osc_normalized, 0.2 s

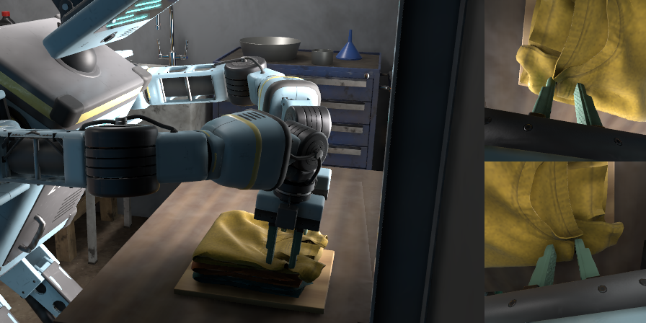R 572 -116 79, -11 -1 -99, 99 6 -11, 29. L 571 19 79, -7 0 -100, -100 -7 7, 28. Base. Camera 738 -1032 575, -24 92 -32, 97 26 1

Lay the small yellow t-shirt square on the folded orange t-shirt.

[-0.013, -0.001, 0.001, -0.003, 0.003, -0.001, 0.56, -0.011, 0.002, 0.000, 0.010, -0.008, 0.000, 0.56, 0.000, 0.000, 0.000]
